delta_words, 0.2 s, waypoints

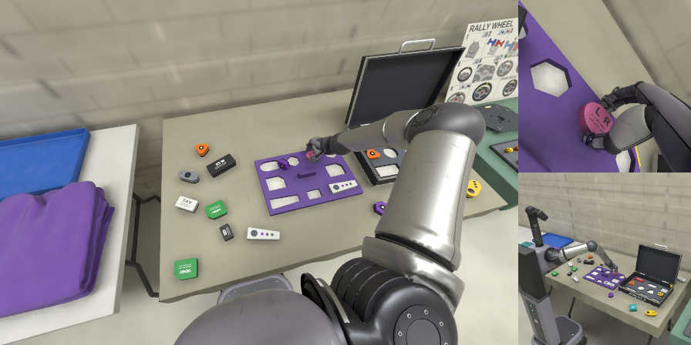R 216 637 493, 1 100 1, -28 -1 96, 36, tips 13 14 104, 20 63 105, 5 63 106, -8 36 47. Base. Head -14 57. Camera 663, 0 84 54, 100 0 0

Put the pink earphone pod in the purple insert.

R down 1 tipaway 0 close 1t500498500i500500500m500500500r500500500 B500500500
